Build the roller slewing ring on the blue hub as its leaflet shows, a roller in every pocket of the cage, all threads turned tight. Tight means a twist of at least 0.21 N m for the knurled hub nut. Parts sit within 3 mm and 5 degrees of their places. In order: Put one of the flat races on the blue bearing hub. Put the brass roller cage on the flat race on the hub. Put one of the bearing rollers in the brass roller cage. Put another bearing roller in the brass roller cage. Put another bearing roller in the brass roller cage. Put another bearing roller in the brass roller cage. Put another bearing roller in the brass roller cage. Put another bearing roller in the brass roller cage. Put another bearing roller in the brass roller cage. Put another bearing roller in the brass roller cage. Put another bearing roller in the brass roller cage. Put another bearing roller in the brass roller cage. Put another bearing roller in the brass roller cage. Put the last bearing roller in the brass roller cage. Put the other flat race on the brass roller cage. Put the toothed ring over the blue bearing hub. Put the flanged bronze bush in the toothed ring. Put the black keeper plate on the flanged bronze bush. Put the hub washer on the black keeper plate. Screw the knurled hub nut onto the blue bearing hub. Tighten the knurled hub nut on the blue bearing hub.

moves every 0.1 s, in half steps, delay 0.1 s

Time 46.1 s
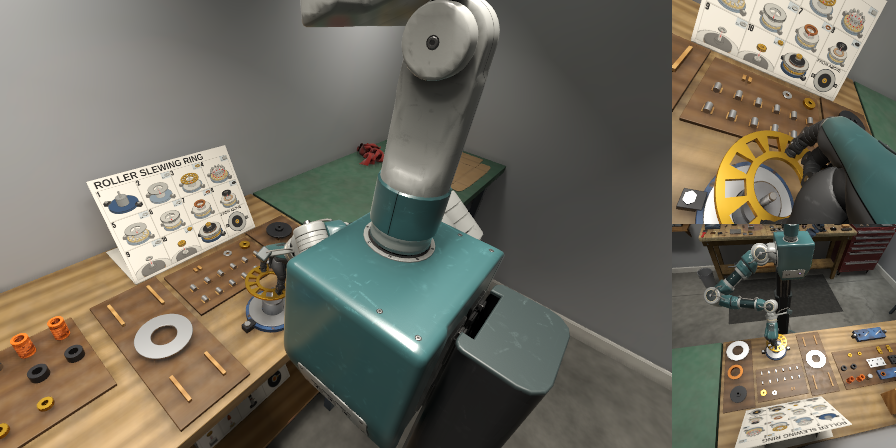C534 R478660410486599494443497582045t515506624i515587625m506545563r490543556l478542551e574613430

hold
R499498496
hold
R501500498
R499518497501500496500
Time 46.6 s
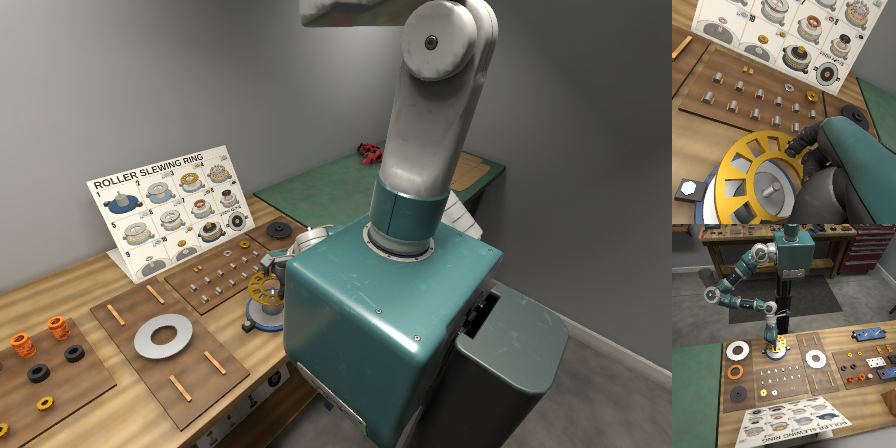C534 R478663410486599494443497582045t515506624i515587625m506545563r490543556l478542551e574614430

R498538499502500494500
R499544497
R501538498
R501530498
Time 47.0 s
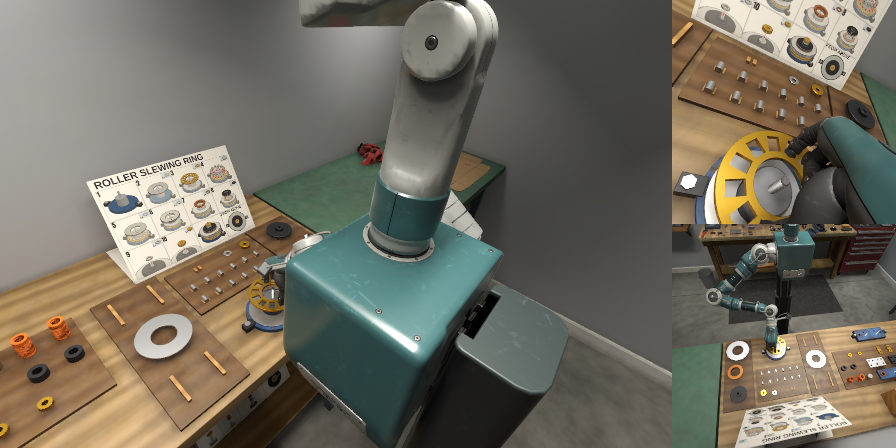C534 R478671411489599495443498582045t515506624i515587625m506545563r490543556l478542551e574617428

R501526498
R499526497
R499526496
R501518496
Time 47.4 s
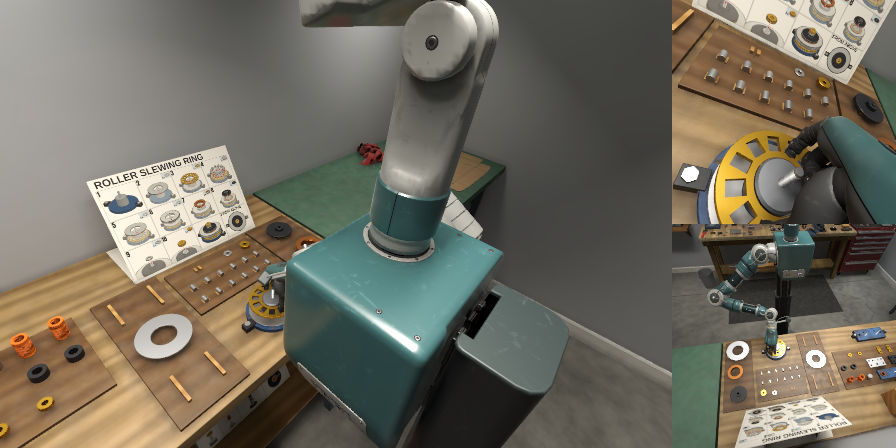C534 R478677411489599495443498582045t515506624i515587625m506545563r490543556l478542551e574619427

hold
hold
hold
R499498497t501514500i501487500
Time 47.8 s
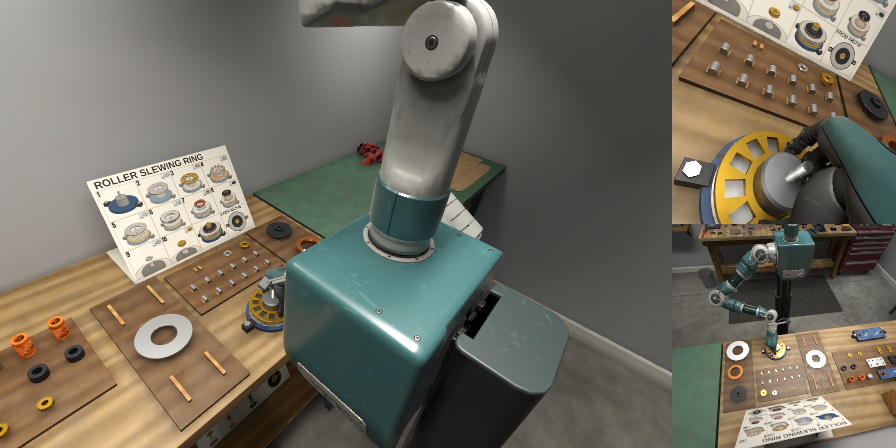C534 R478679410489599495443498582045t515506624i515587625m506545563r490543556l478542551e574620426

Rt501500500i500499500
Rt500499500i500501500
Rt500499500i500501500
Rt500498500i500503500m500500501
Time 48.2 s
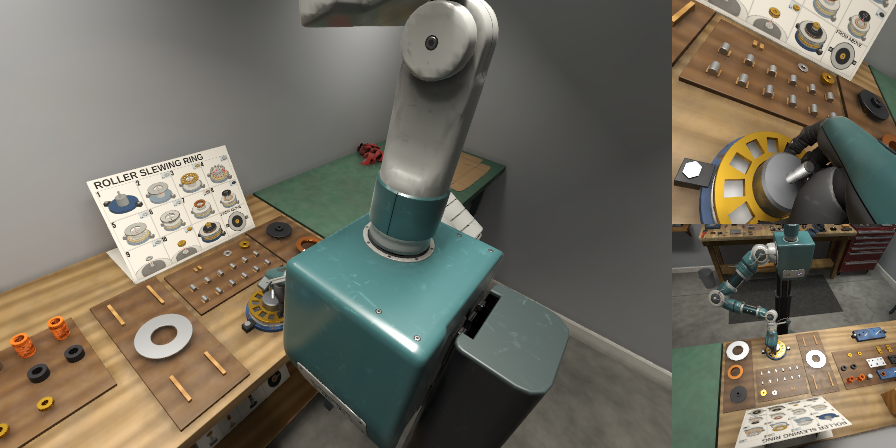C534 R478679410489599495443498582047t515505624i515588625m506545563r490543556l478542551e574620426

Rt500493500i500507500m500499505r500499502l500499501
Rt500494500m500498507r500498506l501498505
Rt500496500m500498508r500499505l500499504
Rm500500506r500497505l501499506
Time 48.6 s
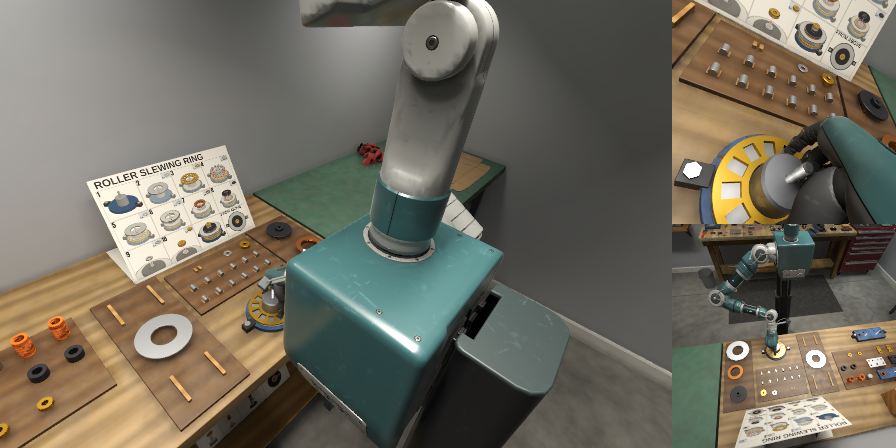C534 R478679410489599495443498582056t515498624i515594626m506543568r490541560l478540553e574620426

Rm500501504r500498504
Rl501499504
Rr500500502l500500502
R501490498m500500501e499490508
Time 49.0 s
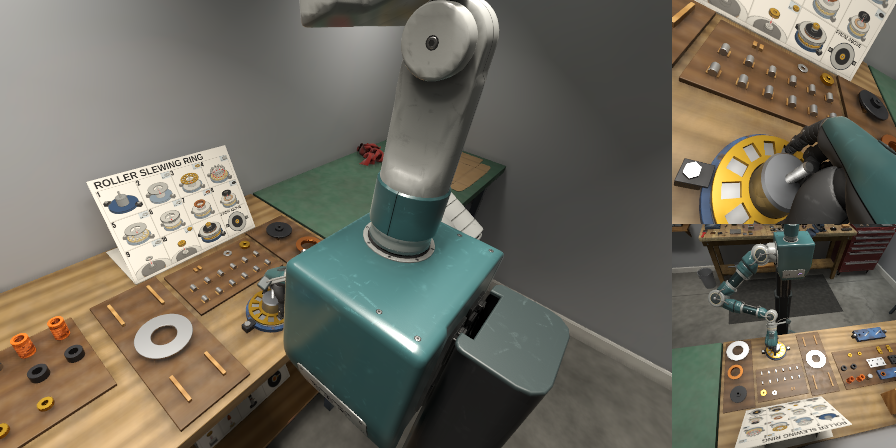C534 R478679410489599495443498582056t515498624i515595626m506544573r490539564l479539558e574620426

R501472498r500501501l500500501
R501452498r500501501
R501436496
R499434496
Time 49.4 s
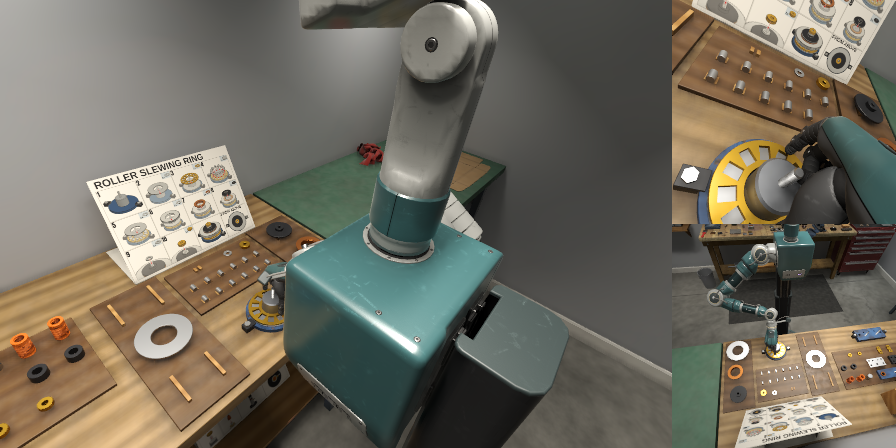C534 R478672411489599495443498582056t515498624i515595626m506544574r490540566l478539560e573616429

R499448496
R499466497
hold
R501496498
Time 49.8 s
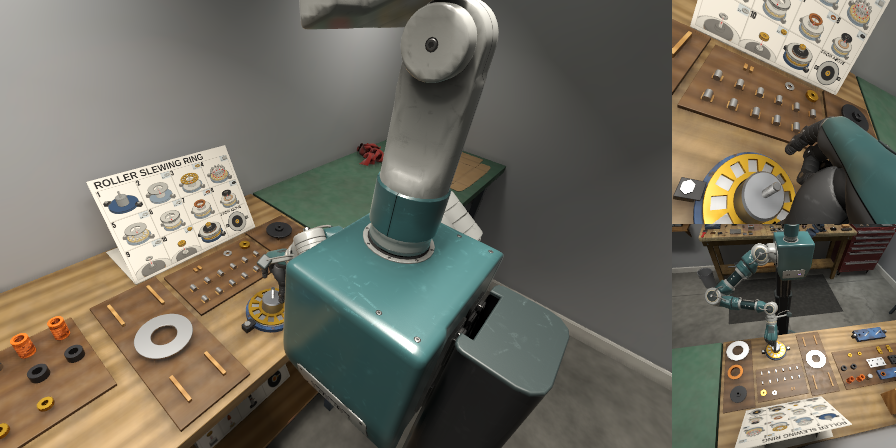C534 R478662410489599495443498582056t515498624i515595626m506544574r490540566l478539560e573614430

hold
hold
R499478497500498500500t500506500i500495500
R496458499500494500500t500511500i500489500
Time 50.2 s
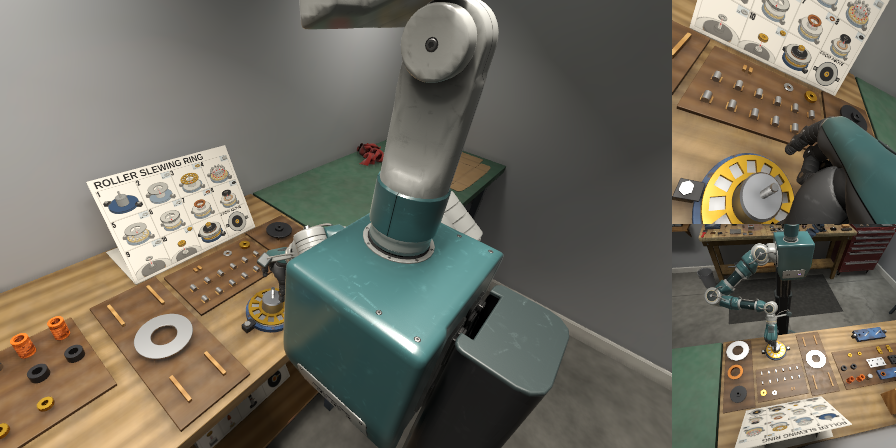C534 R478661410489599494443498582055t515499624i515594626m506544574r490540566l478539560e573614430

R491464503500484500500t500512500i500489500
R483486507500474500500t500511500i500489500e510466514
R477502512498466499500t500511500i500489500
R477510514498462499500t500510500i500488500
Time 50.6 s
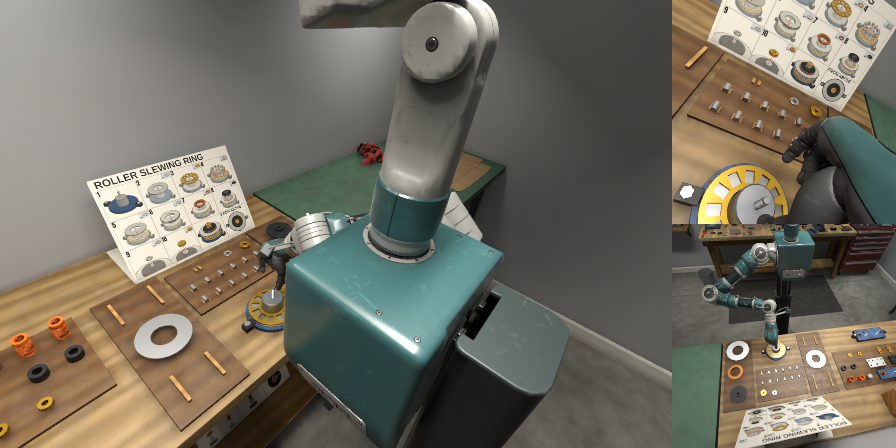C534 R475657412490599492430499571034t515513625i515579626m506544574r490540566l478539560e574608433

R477514512498462499500t500509500i500488500
R477514512497462501500t500509500i500489500
R475512511497462501500t500509500i500494500
R475512511497462501500t500502499i500495499
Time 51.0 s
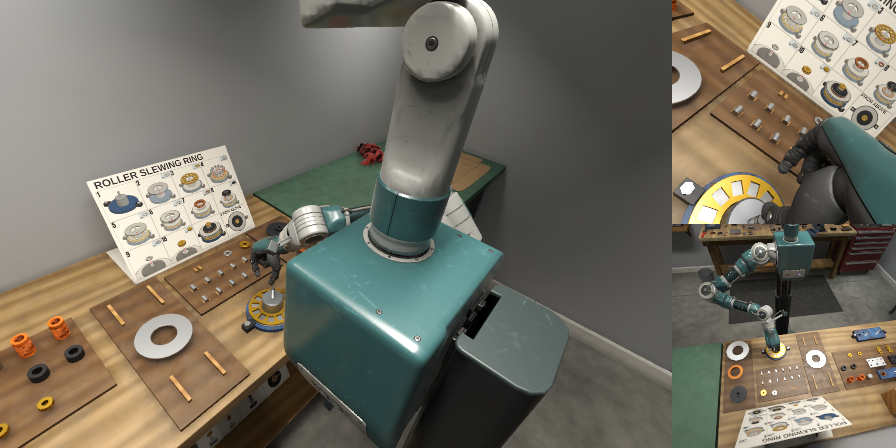C534 R470660415493599488413500549016t515524625i515566626m506544574r490540566l478539560e574605434

R475514511498462499500t501513496i502484495m500500498r500500498l501500498
R475514511498462499500t500503500i500499500m500500501r500500501l501500500
R475514511499462502500t500508499i501493499m500500499r500500499l500500499
R477514512499462502500t501516495i502486494m500500498r500501498l500500498
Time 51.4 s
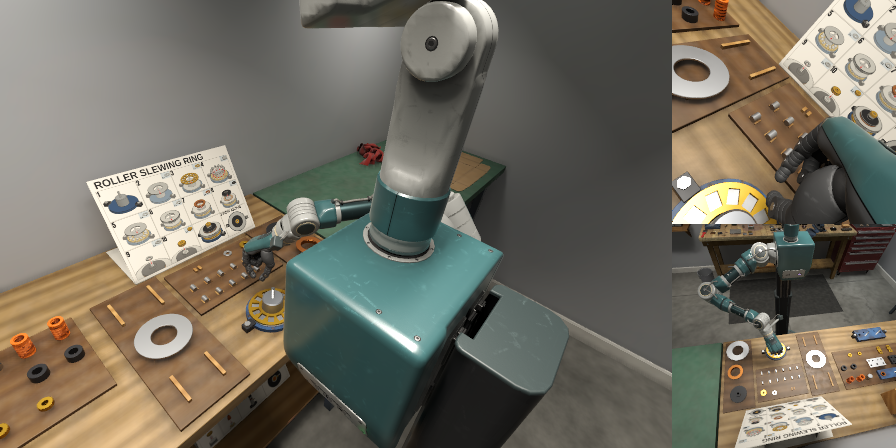C534 R465663418497599486403501524006t515531623i516560624m506544574r490540566l479539559e571603436

R477514512498462499500t500497501i500503501m500500501r500500501l500500501
R475512511498460499500t499494502i498510502m500500501l500500501
R474512510498460499500i498513504m500500502r500500502
R475514511498462499500
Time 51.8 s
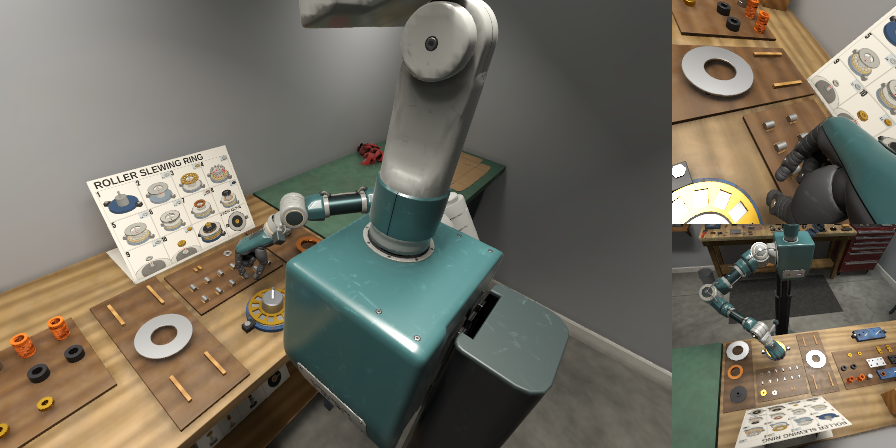C534 R460666421502599484400501496008t515531624i515562625m506544574r490540566l479539559e564603437

R475514511497462501500e456502505
R477514512499462502500e455508502
R475512511500462500500
R476514509498460499500
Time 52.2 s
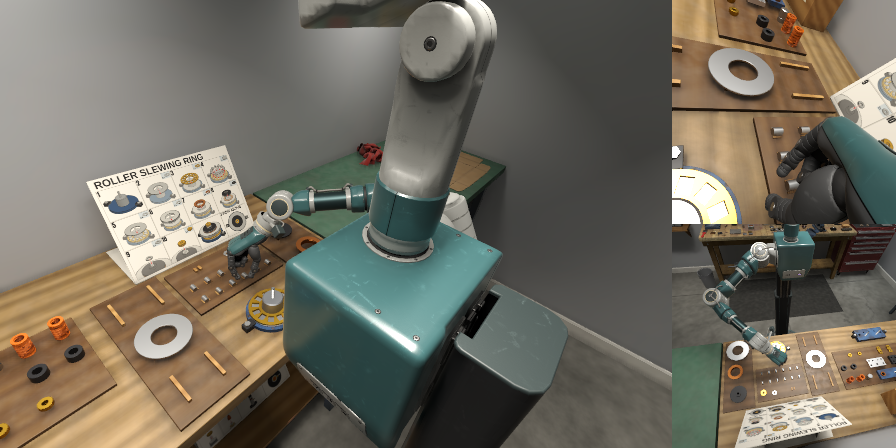C534 R455669424506598484405501470009t515530624i515564626m506544574r490540566l478539559e555605438

R475514511498460499500
R475514511500462500500
R476512509500462500500
R476514509498460499500
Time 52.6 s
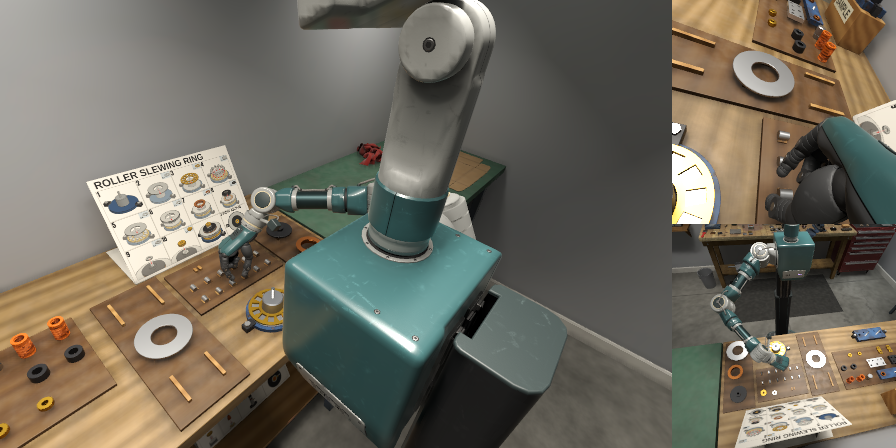C534 R450672427511598485417501444009t515530624i515564626m506544574r490540566l478539559e542609436

R476514509498462499500
R478514510499464502500
R486520506500472500500
R491524503500484500500
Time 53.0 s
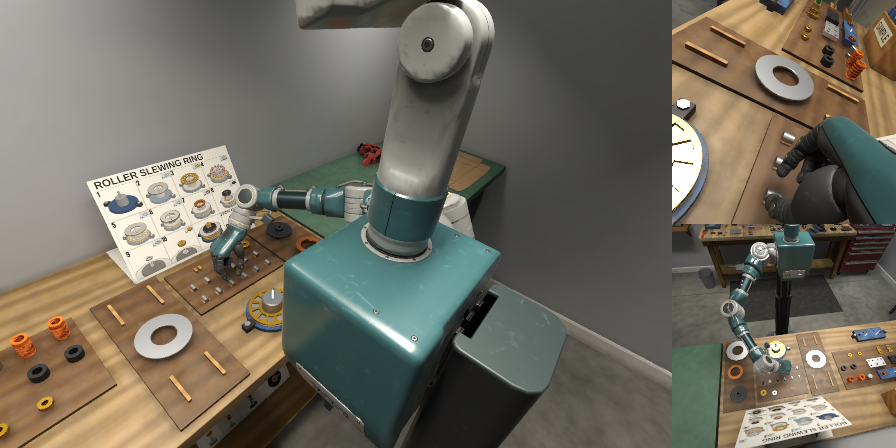C534 R446676429515598487433500425009t515530624i515564626m506544574r490540566l478539559e529611432

R496518499500494500500
hold
hold
hold
R502514501501498498500t500505500i500494500
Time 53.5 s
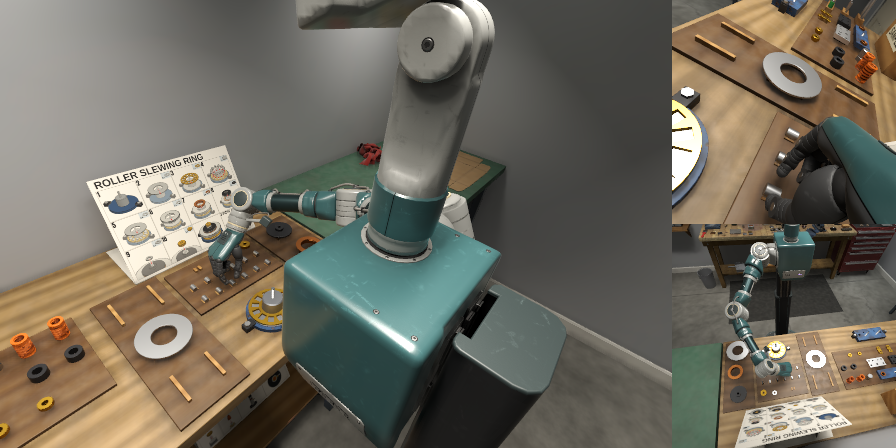C534 R446678430515598487435499424009t515530624i515564626m506544574r490540566l478539559e526611431

R504526501
R503522499498498499500t501505500i501494500
R501508498i501497499
Rt500506499i501493498m500500498r500500498l501500498
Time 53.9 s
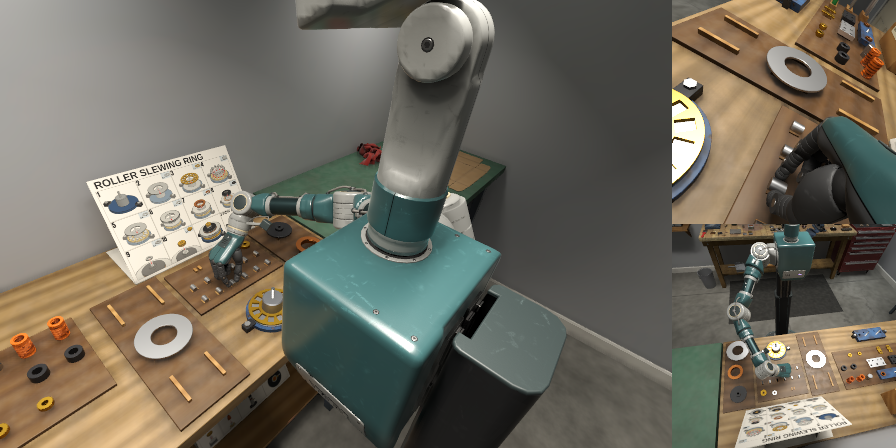C534 R446682430516598486436499423004t515533625i516559626m506544574r490540566l478539559e524613430

Rt500506498m500500497r500500497
Rm500500497l501500497
Rt500506498i501494498m500500497r500500497
R503502497m500500497r500500497l500500498
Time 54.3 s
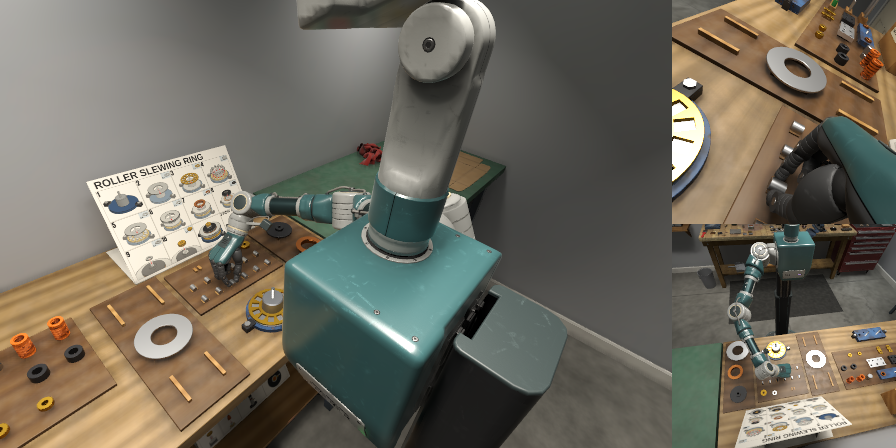C534 R446682430516598486436499423003t515534624i516558626m507544572r490540563l479539557e524613430

Rm500500497r500500497l500500498
hold
R503498497m500500497r500501498l500501498
R503484497e499486508
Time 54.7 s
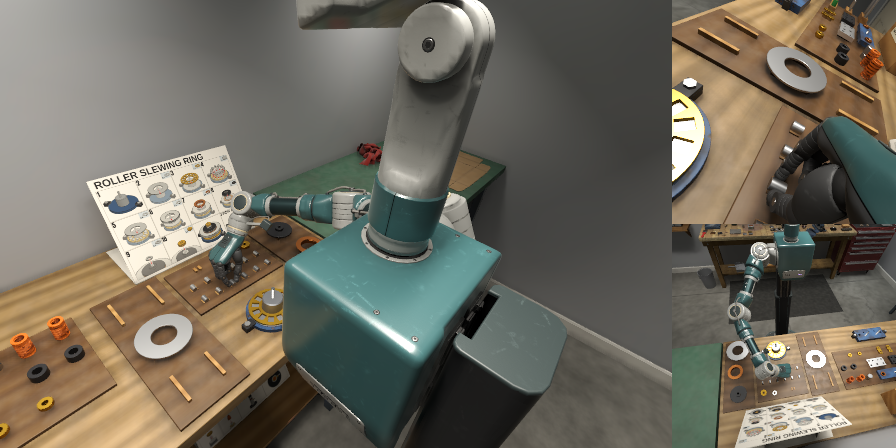C534 R446682430515598486436499423003t515534624i516558625m507544568r490540560l479539555e524613430

R506470494502498501500e513482513
R533464475506490508500e553486523
R567472454508482513500
R591478439511476518500
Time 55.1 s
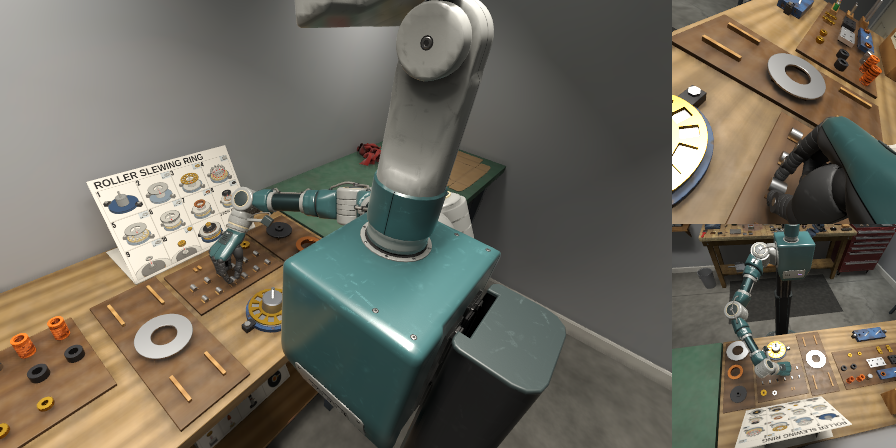C534 R450677427513599489440499420003t515534624i516558625m507544566r490541559l479540553e535610434

R594482438513474519500
R573494448510478516500
R547506465505484510500
R521508480
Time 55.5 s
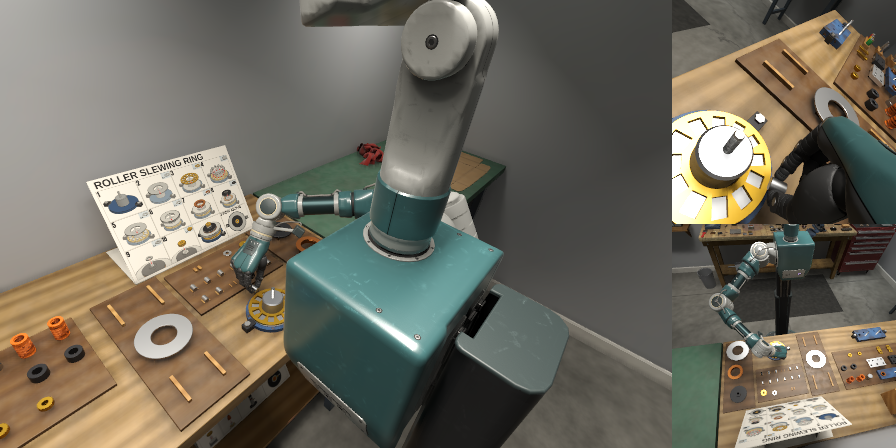C534 R467675417502600499454500411003t515534624i516558625m507544566r490541559l479540553e554609436

hold
hold
hold
R499506497498504499500
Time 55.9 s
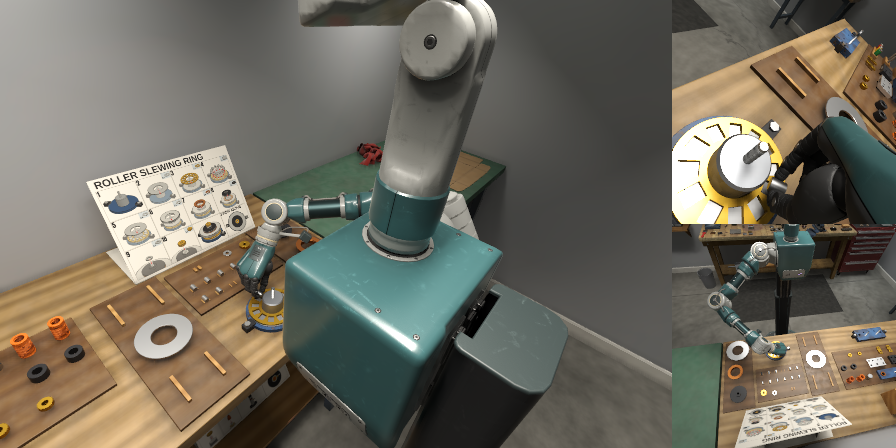C534 R468676415501600499456499410003t515534624i516558625m507544566r490541559l479540553e554609436

R497514497498508499500
R497516497
R497510497
R501504496
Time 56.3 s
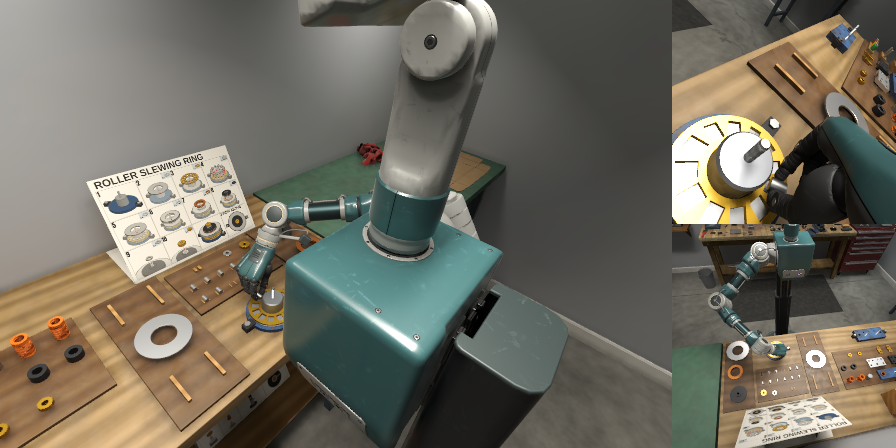C534 R468678415501600498453498412003t515534624i516558625m507544566r490541559l479540553e554611435

R506500496t502507498r499501500
R503498497496500492500
R496500499493500483500e468498502
R492502499490500480500
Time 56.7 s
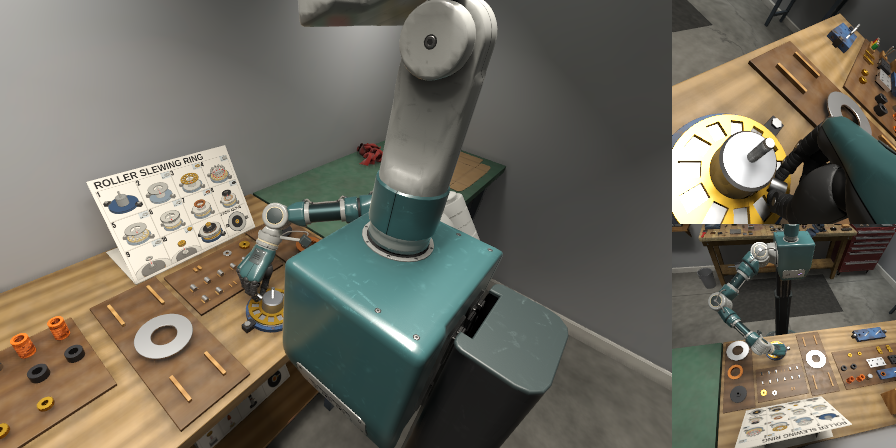C534 R468679415505600496453498412002t515534624i516558625m507544566r490542559l479540553e552611435

R494502500492500480500
R499502497495500488500
hold
hold
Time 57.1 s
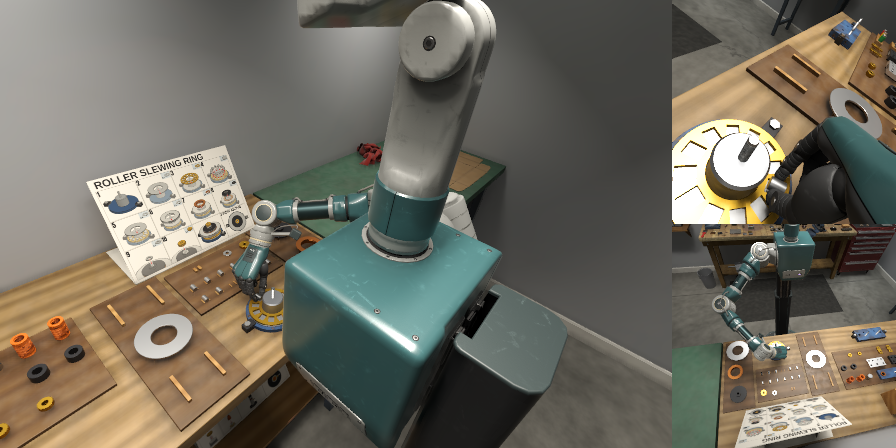C534 R467679415516598491453499412002t516534624i516558625m507544566r490542559l478540553e547611435

hold
Rt500505499i500495499
Rt500502500i500498500
Rt500499500i500501500
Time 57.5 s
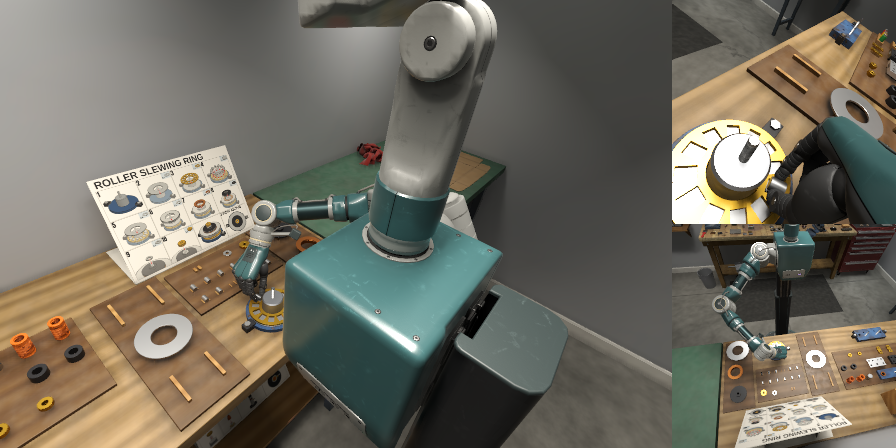C534 R467679415516598491453499412002t515534624i516559626m507544566r490542559l478540553e547611435

Rt500498500
Rt500497500i500502500
Rt500497500i500503500
Rt500496500i499504500
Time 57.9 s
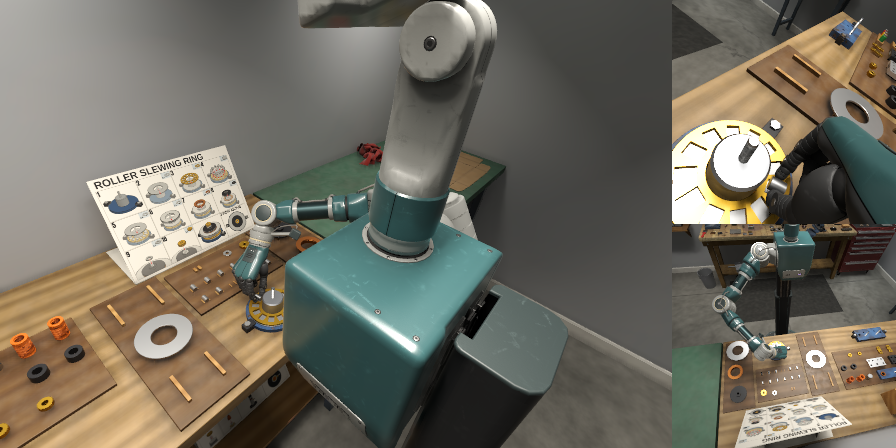C534 R467679415516598491453499412004t515533624i516560626m507544566r490542559l478540553e546611435

Rt500495500
Ri499504499
Ri500503500
R501498498t500497501
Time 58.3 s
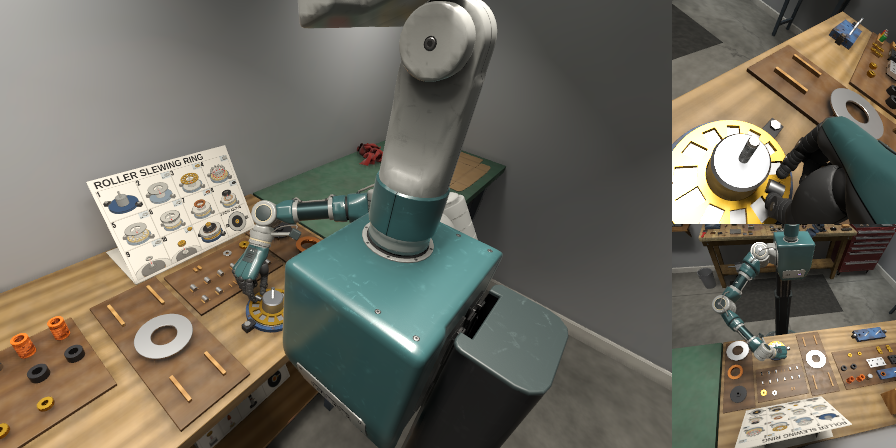C534 R467679415516598491453499412009t515530624i515564625m507544566r490542559l478540553e547611435

R497482501i500500501
R492464506t500499501m500500508r500498507l500499506
R480462517506504508500t500501500i500499500
R471474531511506518500t500502500
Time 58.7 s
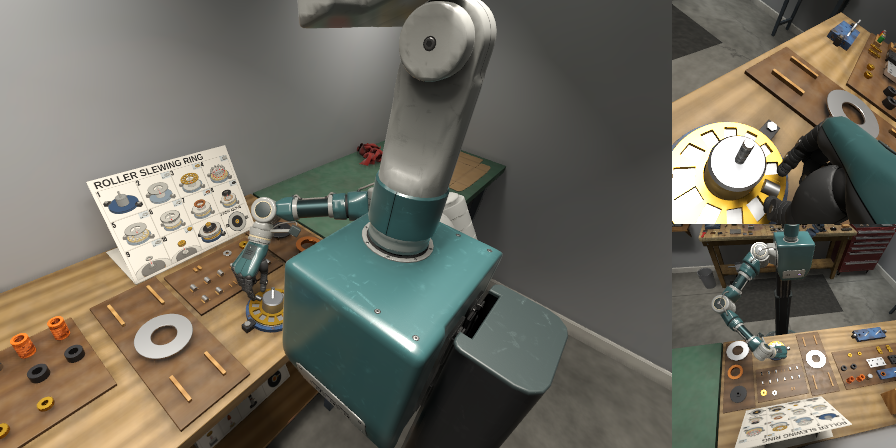C534 R466675417515598491452499412012t515527625i515565626m507543570r490540563l478539556e547609436

R464488545517508526500r500500502
R461500550522510530500
R460506552523510533500e514498502
R460506552521510532500
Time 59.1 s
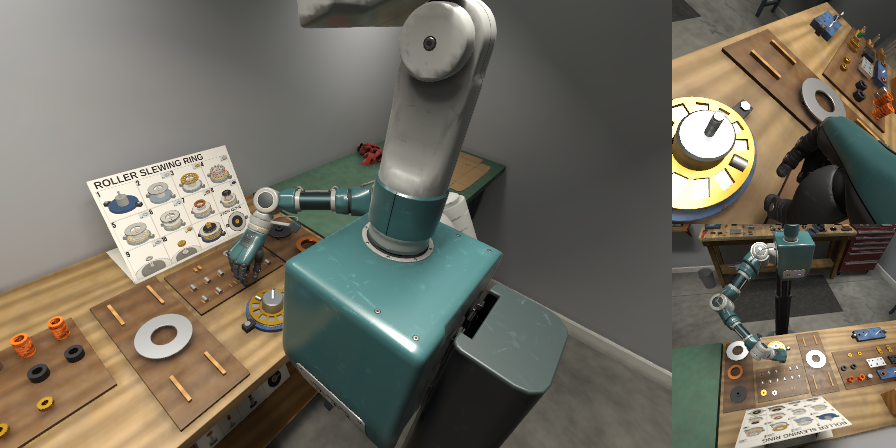C534 R458673427496600503447501415010t515529625i515564626m507544574r490540566l478539559e549608437

R461508555521510532500
R460508552523510533500
R462508553523510533500
R463508551521510532500
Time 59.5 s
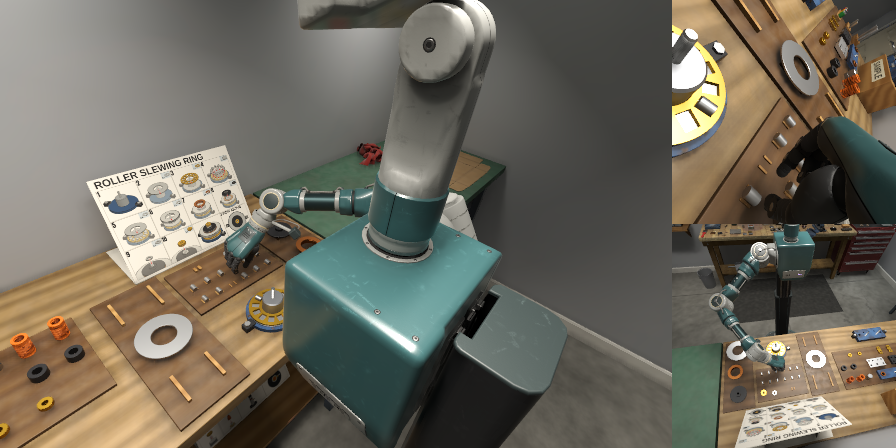C534 R449674439475595520441501419010t515529625i515564626m507544574r490540566l478539559e551610436

R472518535515508524500
R483524520510504514500
R491516508506502506500
hold
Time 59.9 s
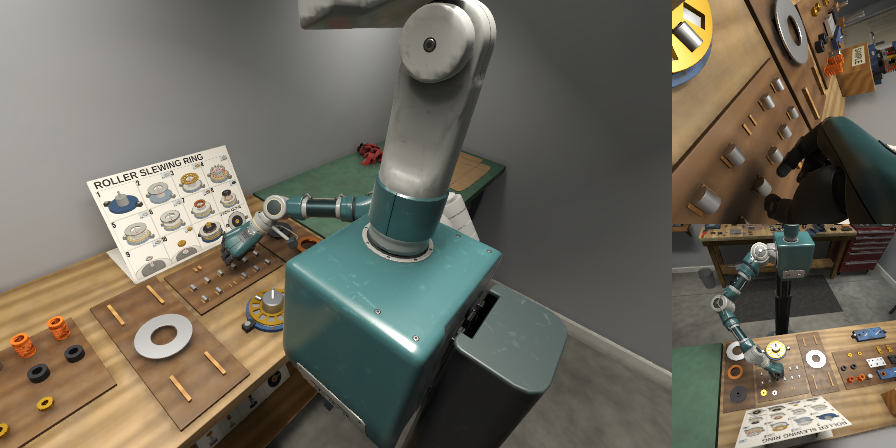C534 R443678447463588530437500422010t515529625i515564626m507544574r490540566l478539559e551614434

R501500496
hold
hold
hold
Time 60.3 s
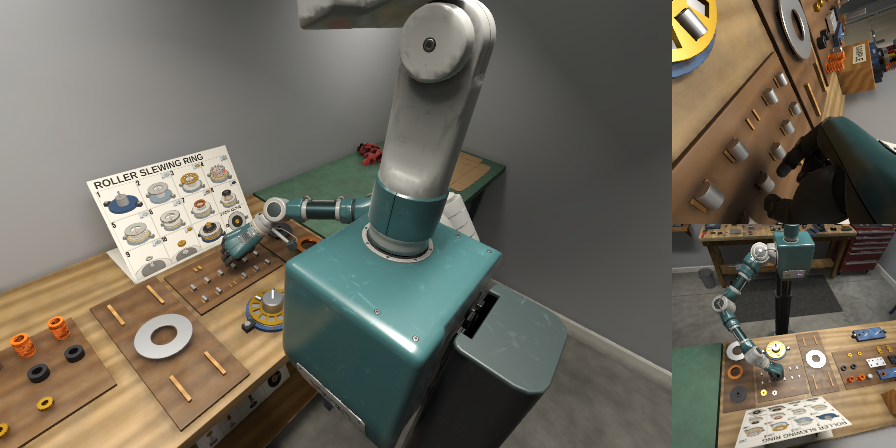C534 R443679447462587531437500422010t515529625i515564626m507544574r490540566l478539559e551614434

R499512496t499505500i500495500
R499526496
R500524494t500506500i501494500
R501510496499500502500t501503499i501496499
Rt501507498i501494498m500500497r500500498l501500498
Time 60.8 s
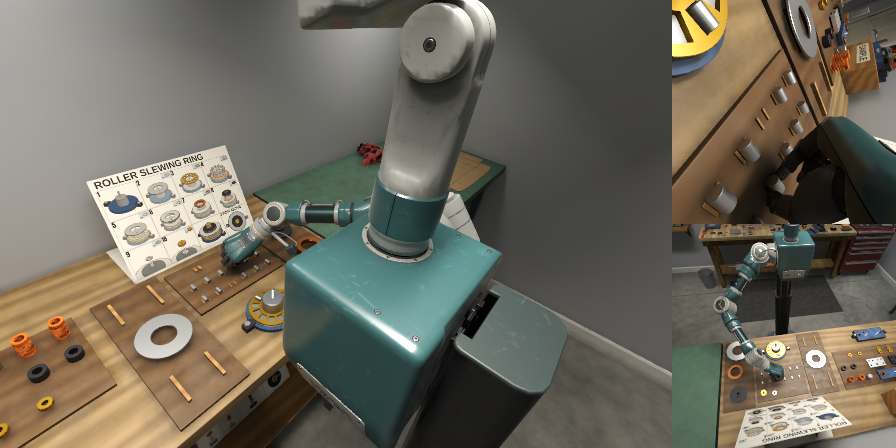C534 R443682447462587530437500422004t515533625i516559626m507544574r490540566l478539559e550616432

Rr500500497
Ri501493498m500500497l501500497
Rm500500497r500500497
Rm500500497r500500497l500500498
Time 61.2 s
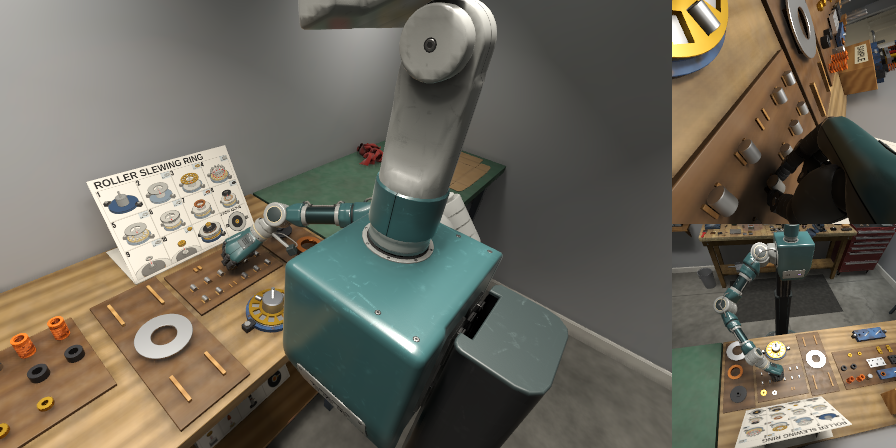C534 R443682447461587530437499422003t515534624i516559625m507544571r490540564l479539557e550617432

hold
R501500498m500500497r500501498l500501498
R501498498
R501484498
R504468495t501505499i501495499r500501499e507480511
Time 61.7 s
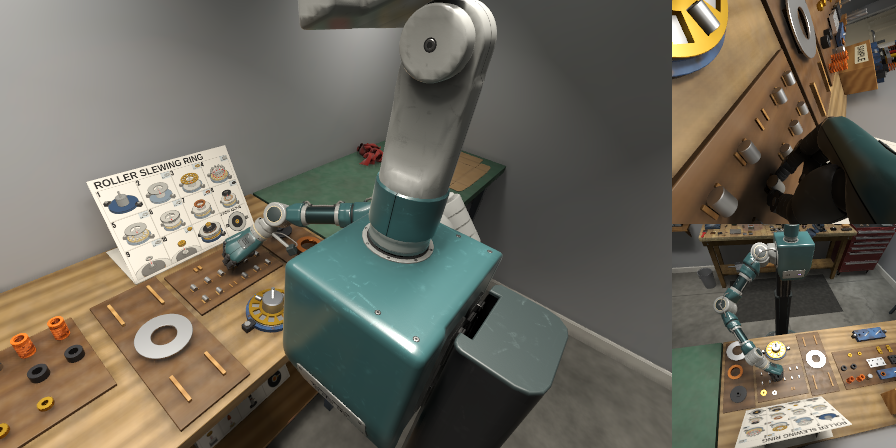C534 R443682447462587530437499422003t515534624i516558625m507544567r490540560l478540554e551616433

R516450484501498498500i501496499
R533444469499496496500m500500501
R554452450496492494500
R569466434494490492500
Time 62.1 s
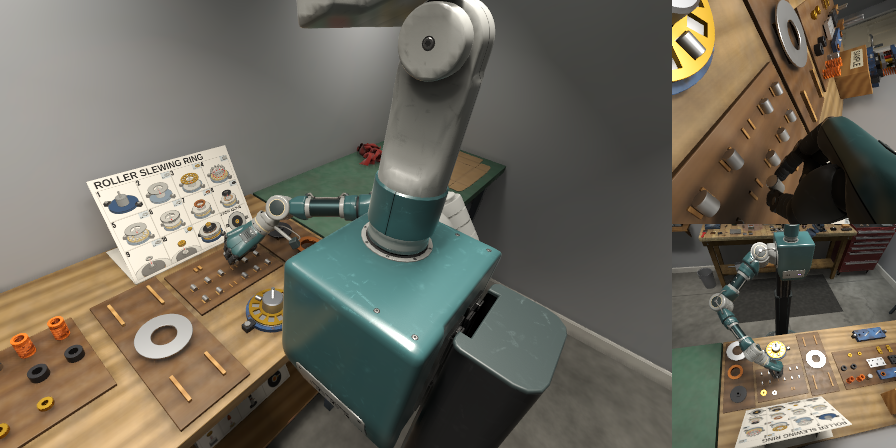C534 R447672443463588529438500421003t515534625i516559626m507544567r490541560l478540554e558609436

R578472426494488492500
R578472426494488492500
R578474426494488492500e559464500
R578474426495488490500i500495498e559462498
